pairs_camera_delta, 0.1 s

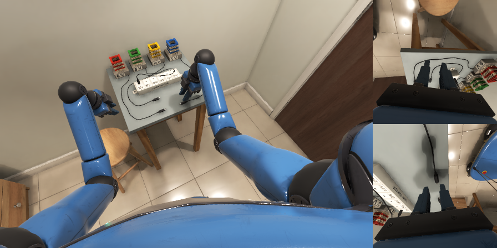R -11 -138 822, -36 48 80, 45 84 -30, 26. L -323 -66 752, 15 14 98, -44 -88 19, 26. Camera 1501, 0 -51 -86

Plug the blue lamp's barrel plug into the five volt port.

R: position x=+7 y=+5 z=+2 rotation rx=-0.9 ry=-0.2 rz=+0.8 | L: position x=+0 y=+0 z=+0
